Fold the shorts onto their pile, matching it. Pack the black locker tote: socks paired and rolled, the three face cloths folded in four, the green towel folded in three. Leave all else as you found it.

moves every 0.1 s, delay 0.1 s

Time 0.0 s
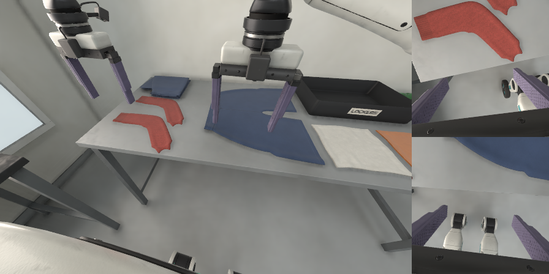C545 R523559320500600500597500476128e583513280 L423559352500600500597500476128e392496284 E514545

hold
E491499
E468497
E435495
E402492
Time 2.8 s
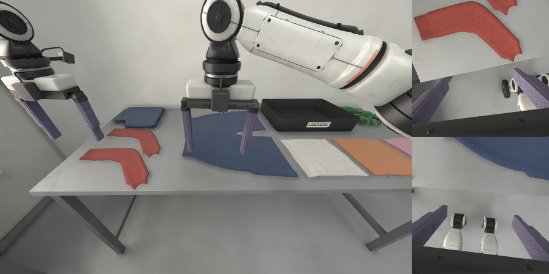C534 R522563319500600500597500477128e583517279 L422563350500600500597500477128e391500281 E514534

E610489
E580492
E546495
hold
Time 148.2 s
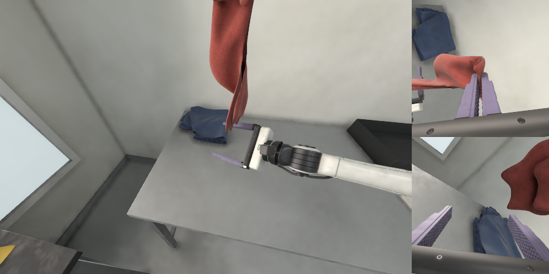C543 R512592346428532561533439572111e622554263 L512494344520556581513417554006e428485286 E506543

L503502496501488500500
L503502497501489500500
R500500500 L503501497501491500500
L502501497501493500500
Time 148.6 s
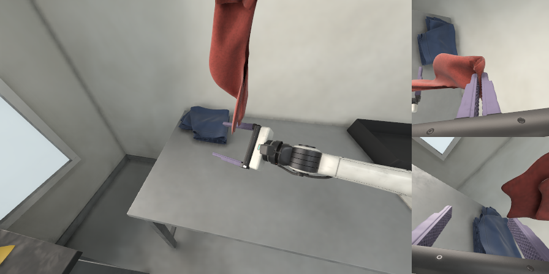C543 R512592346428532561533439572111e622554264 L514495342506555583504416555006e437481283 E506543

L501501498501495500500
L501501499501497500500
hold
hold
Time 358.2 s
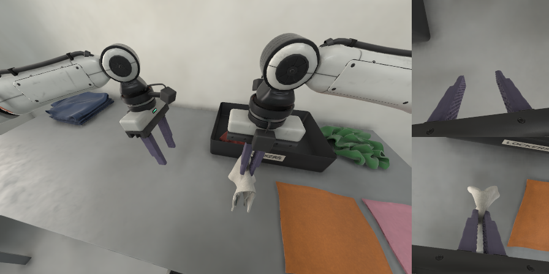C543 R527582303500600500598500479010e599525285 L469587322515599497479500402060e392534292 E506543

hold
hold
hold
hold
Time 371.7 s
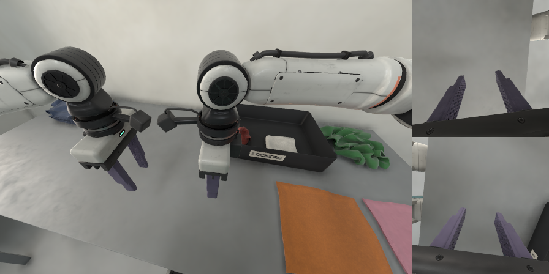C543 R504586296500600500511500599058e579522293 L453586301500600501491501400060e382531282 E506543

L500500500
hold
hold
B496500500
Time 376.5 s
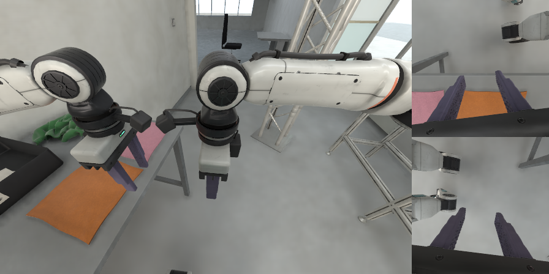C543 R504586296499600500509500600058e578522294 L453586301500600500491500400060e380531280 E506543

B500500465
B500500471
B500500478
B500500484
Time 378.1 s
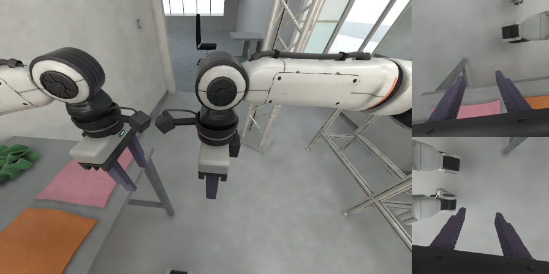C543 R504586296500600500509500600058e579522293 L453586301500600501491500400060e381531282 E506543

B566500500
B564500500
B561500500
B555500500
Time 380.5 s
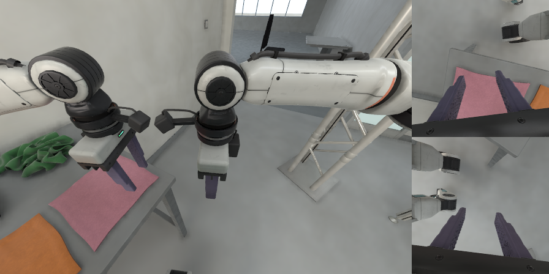C543 R504586296500600500509500600058e579522293 L452586301500600501491501400060e381531281 E506543

B500500578
B500500580
B500500581
R499500500 B500500582
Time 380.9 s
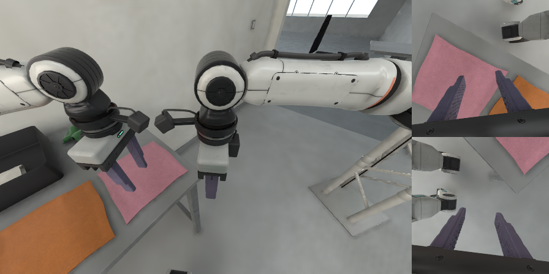C543 R504586296500600500509500600058e579522293 L452586301500600501491501400060e381531281 E506543

B500500582
B500500582
B500500581
B500500580
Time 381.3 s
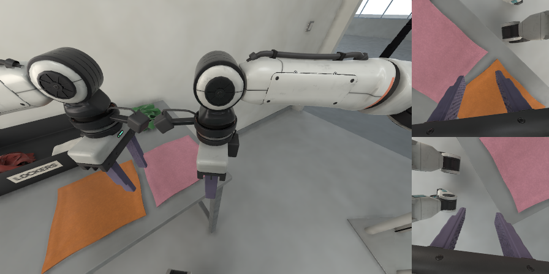C543 R503586296500600500509500600058e579522293 L452586301500600501491501400060e381531281 E506543

B500500577
B500500575
B500500572
B500500569
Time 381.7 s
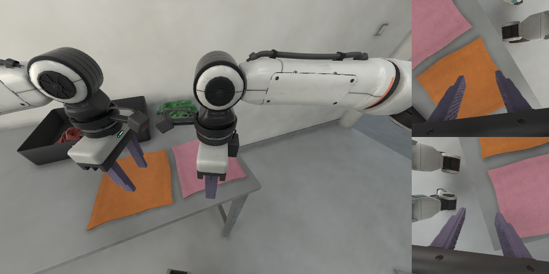C543 R503586296500600500509500600058e579522293 L452586301500600501491501400060e381531281 E506543

B500500564
B500500560
R501499500 L501500500 B499500555
B499500550
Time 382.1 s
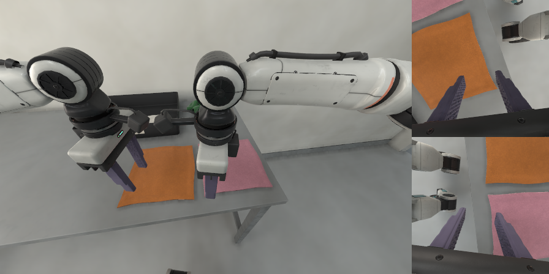C543 R503586296500600500509500600058e580522291 L452586301500600501491501400060e382531283 E506543

B500500544
B501500538
R500501500 B500500531
B500500525
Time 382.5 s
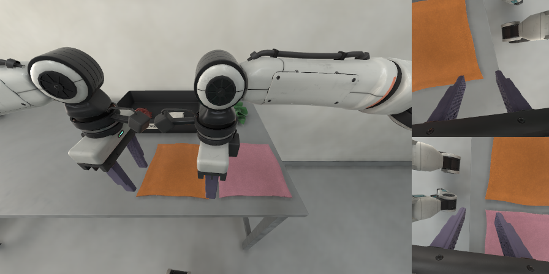C543 R504586296500600500509500600058e579522293 L453586301500600500491500400060e381531281 E506543

B500500518
R501500500 L501500501 B500500511
B500500505
B507500501
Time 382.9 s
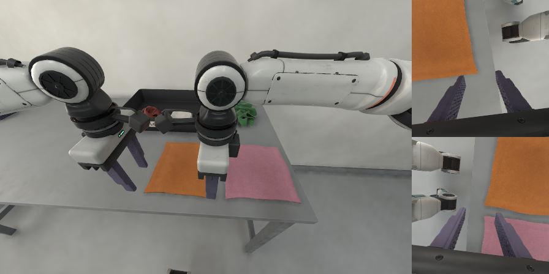C543 R504586296500600500509500600058e579522293 L453586301500600501491501400060e381531281 E506543

B521500500
R500501502500500500500 B537500500
B548500500
B554500500
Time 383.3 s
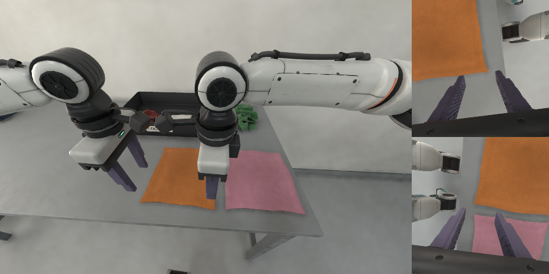C543 R504586296500600500509500600058e579522290 L453586301500600501491501400060e381531279 E506543

B554500500
B549500500
B539500500
R500499499 B525500500
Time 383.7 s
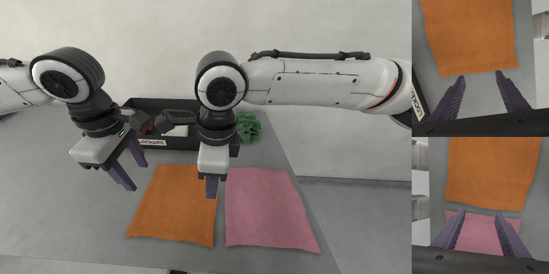C543 R504586296500600500509500600058e579522292 L453586301500600500491500400060e381531281 E506543

B510500500
hold
hold
hold
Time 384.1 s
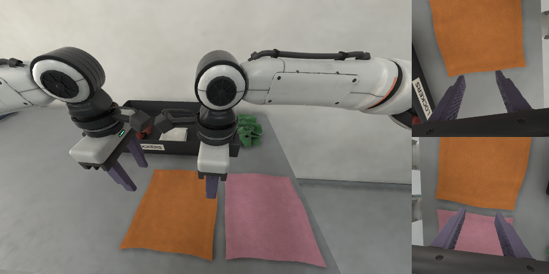C543 R504586296500600500509500600058e579522293 L453586301500600500491500400060e381531282 E506543

hold
hold
hold
R500503499 L500503499
R499507498 L500507499
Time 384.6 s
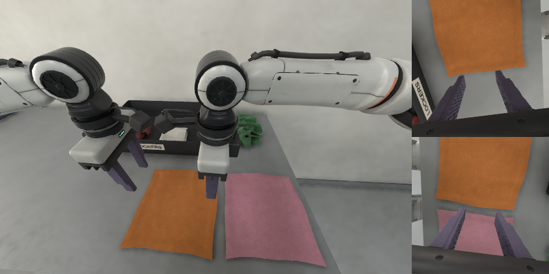C543 R504586296500600500509500600058e579522293 L453586301500600501491501400060e381531281 E506543

R499513497 L499513498
R499518497 L499518496
R498522496 L499522495
R498524495 L499524496
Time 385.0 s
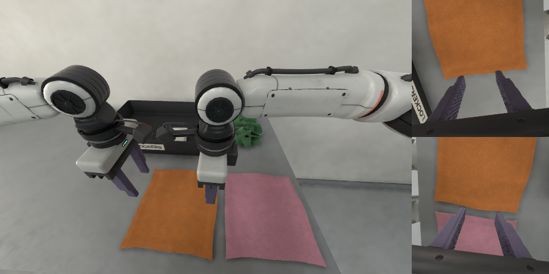C543 R503594295500600500509500600058e578526294 L452594299500600500491500400060e380534281 E506543

R498526495 L499526496
R498527495 L499527495
R498526495 L499527495
R498525496500501500500 L499525496
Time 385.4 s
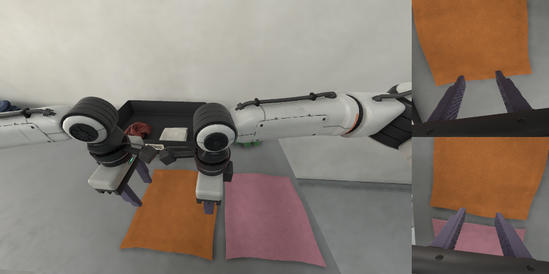C543 R502606292500600500509500600058e577533295 L452606297500600500491500400060e379539280 E506543

R499522497 L500521498
R499519498e497507501 L500518499
R500515499 L500515499
R500512500 L500513499
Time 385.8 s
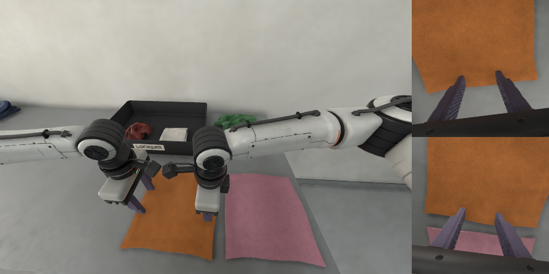C543 R502615292500600500510500600058e576537295 L452615297500600500491500400060e379543279 E506543

R500510500 L500511500
R500508501 L500508500
R500507500 L500506500
R500505500 L500505501
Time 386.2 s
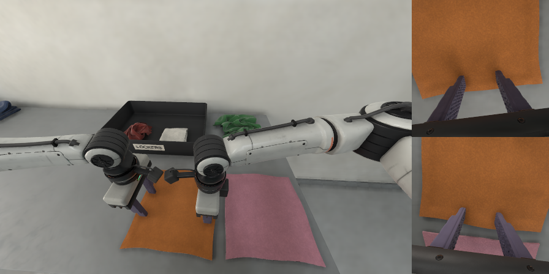C543 R502619292500600500510500600058e576540295 L452619297500600500491500400060e379545279 E506543

R500503500 L500503500
R500503500 L500503500
hold
hold
R500502500500500500494 L500502500499500500490
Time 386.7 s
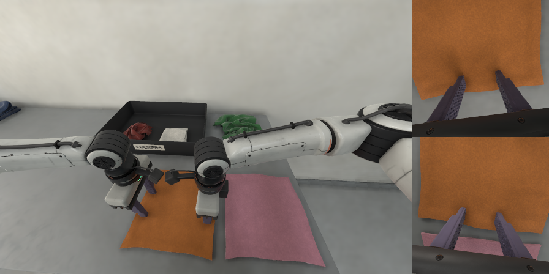C543 R502620292500600500510500600058e576540296 L452620297500600501491501400060e379546279 E506543

L500502500500500500490
L500502500500500500490
L500502500500500500504
hold
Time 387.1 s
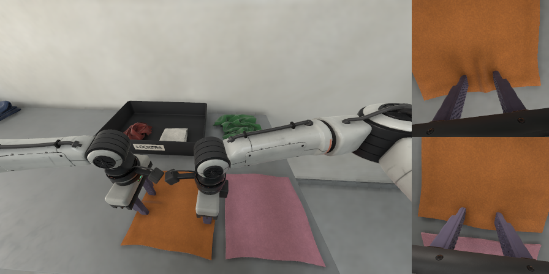C543 R502620292500600500510500600052e576540296 L452620297500600500491500400050e379546279 E506543

hold
R500503500500500500494 L500502500500500500497
hold
hold
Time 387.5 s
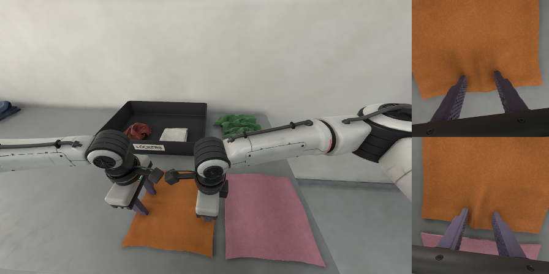C543 R502620292500600500510500600047e576540296 L452620297500600501491501400050e379546280 E506543

hold
R500502500500500500493 L499502499499500500492
hold
L499502500500500500500
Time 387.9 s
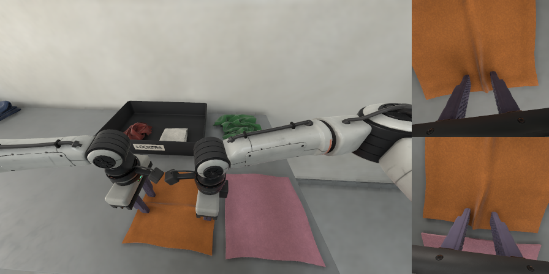C543 R502620292500600500510500600040e576540296 L452620297500600500491500400039e379546279 E506543

R501503500500500500494 L499502500500500500495
hold
hold
R501502500500500499494 L500502500500500500493
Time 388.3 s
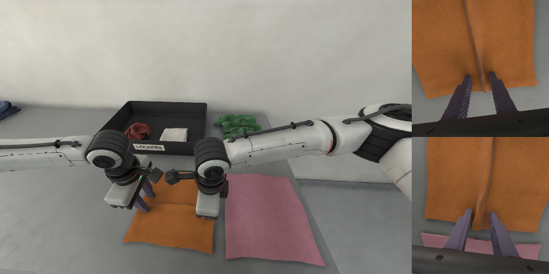C543 R502620292499600500510500600034e576540296 L452620297500600500491500400035e379546279 E506543

hold
hold
R500503500500500500494 L500502499500500500494
hold
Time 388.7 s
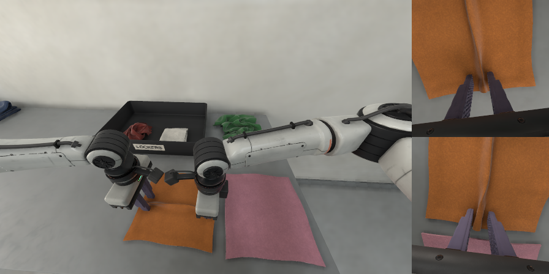C543 R502620292500600501510499599023e576540296 L452620297500600501491501400022e379546279 E506543

hold
R500502500499499500493 L499503500499500500494
hold
R501503500500500500500
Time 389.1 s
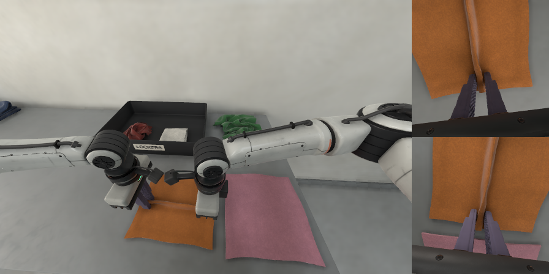C543 R502620292500600500509500600016e576540296 L452620297500600500490500400017e379546279 E506543

hold
R501502500500500500494 L499502500500500500493
hold
R500503500500500499494
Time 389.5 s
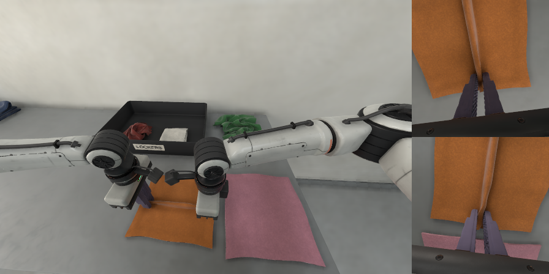C543 R502620292499600500509500600013e576540296 L452620297500600500490500400011e379546279 E506543

R500503500500500499494
R501502501500500500495 L499503500500500500494
R501502501500500500495 L499503500500500500494
R500503500500500500495
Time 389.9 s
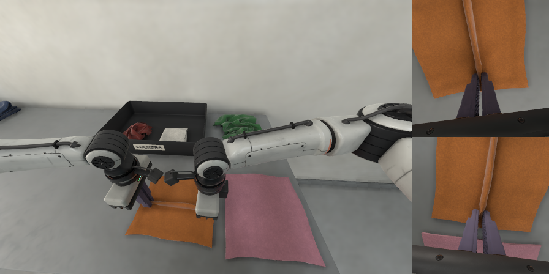C543 R502620292500600500509500600009e576540296 L452620297501600501490501400006e379546279 E506543

hold
hold
L499502500499500501490
hold
hold
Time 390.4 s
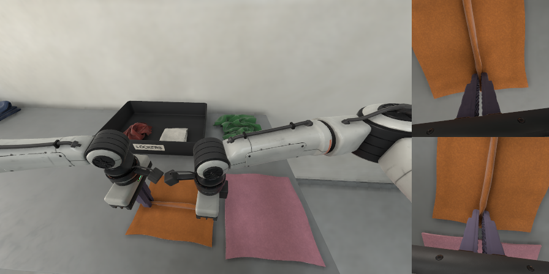C543 R502620291500600500509500600007e576540296 L452620297500600500490500400006e379546279 E506543

L499503500500500500500
hold
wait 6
R501501501 L499501499
R501499500499500500500 L499499499
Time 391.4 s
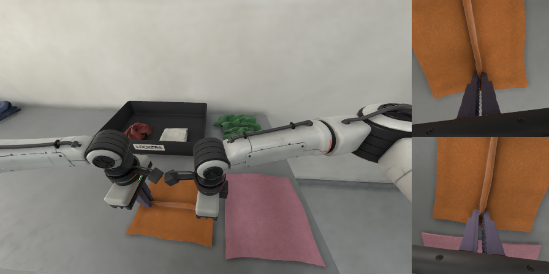C543 R502620291500600500509500600007e576540296 L452620297500600500490500400005e379546279 E506543

R501495499 L499495498498500500500
R500489498498500500500 L499489497
R500485496497500500500 L499485497498500501500
R500483496497500500500 L500483496497500501500
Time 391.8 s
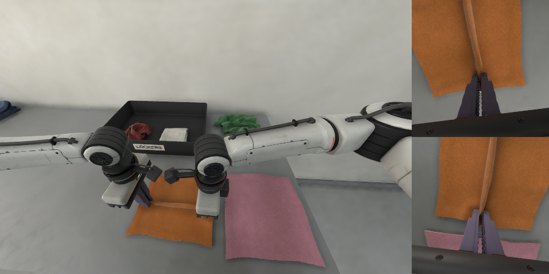C543 R502617291499600498509502600007e576539295 L452617296500600499490499401005e379545279 E506543

R500483496497500500500 L500483496496500500500
R500483496496500500500 L499483496496500500500
R500483495496500500500 L499483495495499501500
R500482494495500500500 L500483493495499501500
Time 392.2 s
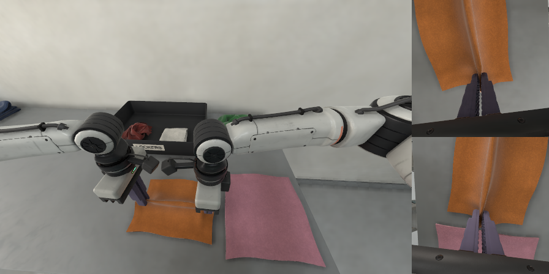C543 R502608289499600493509507599007e577536295 L452608294500600493490493401005e379541280 E506543

R500481492494500500500 L500482491494499501500
R500480491494499500500e500491499 L499480488493499501500e500489502
R500479491493498500500 L499479488493499501500
R500479490492498501500 L498479487492499501500
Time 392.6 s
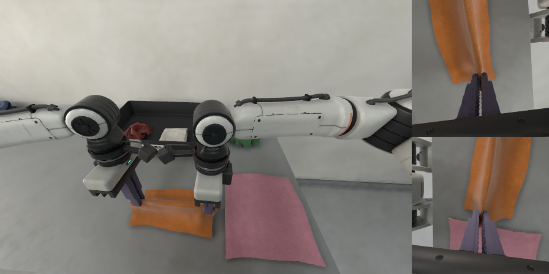C543 R502599285499599484508516598007e577532295 L452599289499599485492484402005e380536280 E506543

R500481490492499501500 L498481487491498501500
R500484491492499500500 L499483488492498501500
R500487492493498500500 L499487490493499501500
R500491494494499501500 L499491493494499501500
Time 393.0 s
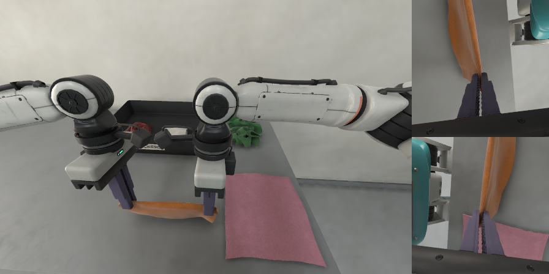C543 R502591281499596473506528596006e577531295 L451591284499596473494473404005e381534281 E506543

R500495496495500501500 L499495495494500501500
R500498498496500500500 L500498497495500500500
R500501499496500499500 L500501498496500500500
R500502499497500500500 L499502499497500501500
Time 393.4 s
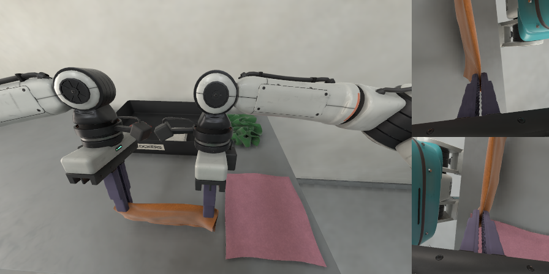C543 R501589279498594466505534594006e577532295 L451589282499594466495466406005e381535282 E506543

R501503500497500500500 L499503501497500501500
R501505503497500500500 L500505502497500500500
R501508506497500500500 L500508506497500500500
R501511510497500500500 L500512510497500500500
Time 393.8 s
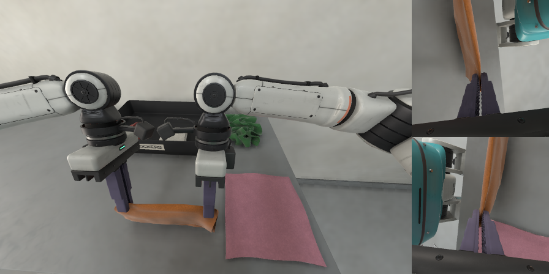C543 R502590280498592461505539592006e577535295 L451590283498592462495462408005e382536283 E506543

R501514513497500500500 L501514512497500501500
R501516515498500500500 L501516514497500501500
R501517516498500500500 L500517516498500500500
R501517516498500500500 L500517516498500500500
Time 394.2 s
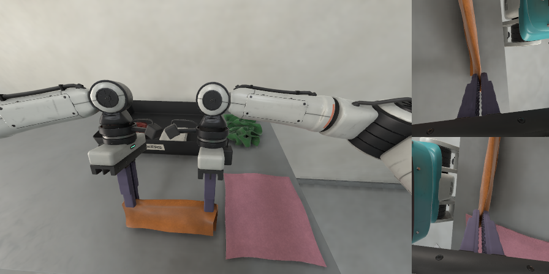C543 R502597286498590457505543590006e576540295 L451597288498590457496457410005e385540286 E506543

R501516515498500500500e495505501 L501516516498500500500
R501515514498500500500 L501514515498500500500e508504507
R501513514499500500500 L501513513498500500500e508500507
R501511513499500500500 L500511512e506503505
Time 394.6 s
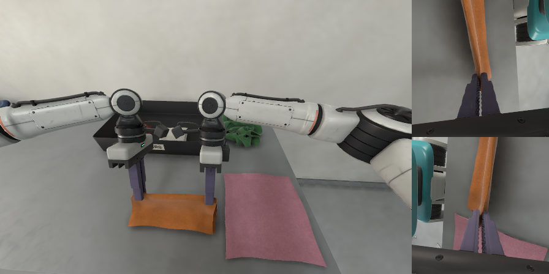C543 R502604293497589454505546588006e573543296 L452604295498589454495454411005e389541289 E506543

R501511512499500500500 L500510512499500501500e508507506
R501511512499500500500 L501511512498500501500e509505507
R501511512498500500500 L501511512498500500500
R501511512 L500510512
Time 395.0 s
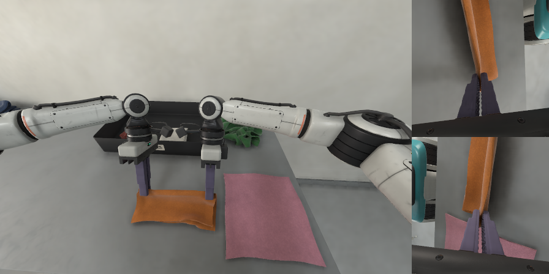C543 R502608298497588452505548588006e571545296 L452608300497588452496452413005e391543291 E506543

R500510512499500500500 L500510512499500500500
R501510511499500500500 L501510511498500500500
R501509511499500500500 L501509511
R501508510 L500509510499500501500
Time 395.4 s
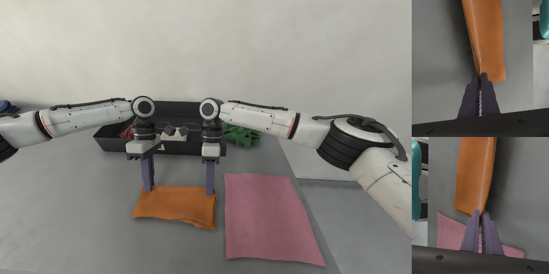C543 R503613303497586449505551586006e567548296 L452613306498586449496449414005e395546294 E506543

R501507508499500500500 L500508508
R501506507 L500506507499501500500
R500505506 L500504506
R500503504 L500503504
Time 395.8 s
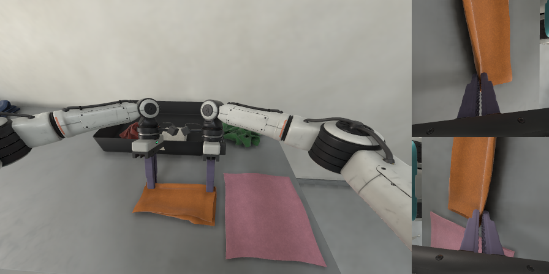C543 R503616307497585448505552585006e564550296 L452616310498585448495448415005e398547296 E506543

hold
R500500501
hold
hold
R501500502500500500510 L500500502500500500515
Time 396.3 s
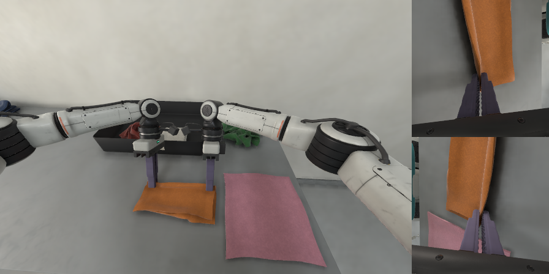C543 R503616308497585448505552585006e563550296 L452616310497586448495448415005e399548296 E506543

R501500503500500500520 L500500503500500500522
R500500502 L500499502
R500499501500500500526 L500498501499500500527
R500497501 L500497501
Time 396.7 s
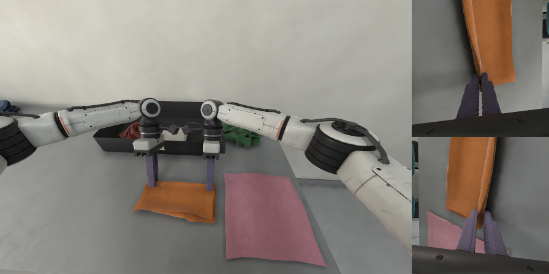C543 R503616308497585448504552585031e563550296 L452616311497585448495448415027e399547296 E506543

R500497503 L500497502500500500500
R500494503 L501495503501500500500
R500492504501500500500 L501492505
R500490506502500500500 L500490507501500500500
